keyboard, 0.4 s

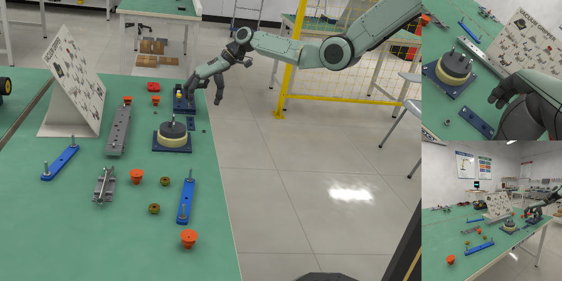R 36 531 1259, -4 100 -1, -98 -4 -19, 76, tips 19 9 149, 31 103 150, 9 104 149, -13 48 79. Base. Camera 1432, 6 48 87, 99 -11 0

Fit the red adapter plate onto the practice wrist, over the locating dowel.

B 16 0 0.0
